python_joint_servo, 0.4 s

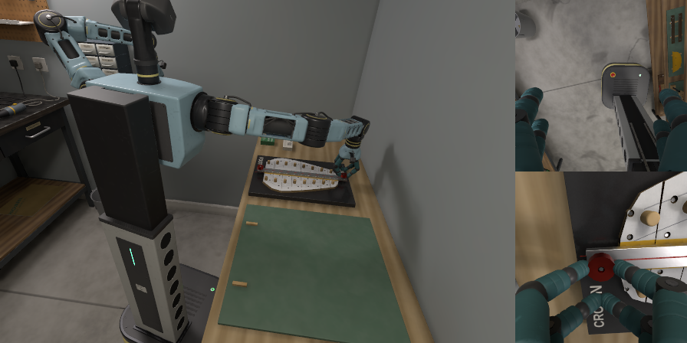R joints 70 73 -81 53 -85 75 57, 459 -614 59, 8 4 -100, -20 98 2, 20, tips 18 -18 130, 19 18 131, -19 5 127, -19 -6 127. L joints -10 128 32 128 -50 80 -41, 342 228 293, 0 0 -100, 0 -100 0, 112, tips 19 66 131, 19 -66 131, -19 -66 131, -19 66 131. Torso joints 746. Base. Camera -622 -590 678, 80 27 -54, 35 -93 5
right.servo_j([1.216, 1.272, -1.413, 0.920, -1.479, 1.305, 0.995])
right.gripper.move(0.020)
right.move_thumb(0.018, -0.018, 0.130)
right.move_index(0.019, 0.018, 0.131)
right.move_middle(-0.019, 0.005, 0.127)
right.move_ring(-0.019, -0.006, 0.127)
left.servo_j([-0.172, 2.236, 0.552, 2.241, -0.865, 1.395, -0.715])
left.gripper.move(0.112)
left.move_thumb(0.019, 0.066, 0.131)
left.move_index(0.019, -0.066, 0.131)
left.move_middle(-0.019, -0.066, 0.131)
left.move_ring(-0.019, 0.066, 0.131)
torso.move(0.746)
base.move(0.000, 0.000, 0.000)

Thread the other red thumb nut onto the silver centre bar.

right.servo_j([1.293, 1.309, -1.535, 0.977, -1.526, 1.255, 2.118])
right.gripper.move(0.005)
right.move_thumb(0.018, -0.004, 0.125)
right.move_index(0.019, -0.005, 0.120)
right.move_middle(-0.019, -0.005, 0.121)
right.move_ring(-0.019, 0.004, 0.122)
left.servo_j([-0.169, 2.236, 0.554, 2.241, -0.862, 1.399, -0.715])
torso.move(0.745)
